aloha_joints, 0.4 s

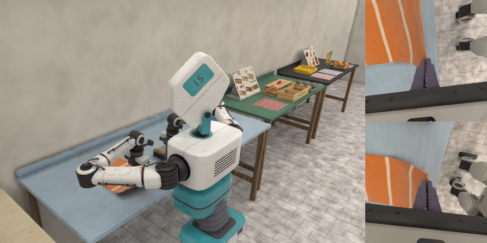R joints 95 45 -93 125 -91 82 -11, 382 -131 959, 10 9 -99, -100 -2 -10, 3. L joints 83 38 -80 124 83 -92 -4, 375 101 958, 10 -9 -99, -100 -2 -10, 3. Torso joints 378. Base. Camera -632 986 1880, 58 -71 -41, -77 -64 3
[1.451, 0.667, -1.396, 2.162, 1.457, -1.611, -0.077, 0.02, 1.653, 0.786, -1.614, 2.174, -1.593, 1.439, -0.198, 0.02, 0.378, 0.000, 0.000, 0.000]

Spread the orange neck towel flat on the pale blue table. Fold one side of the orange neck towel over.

[1.473, 0.656, -1.371, 2.128, 1.517, -1.639, -0.096, 0.03, 1.674, 0.773, -1.590, 2.136, -1.526, 1.475, -0.225, 0.03, 0.378, 0.000, 0.000, 0.000]
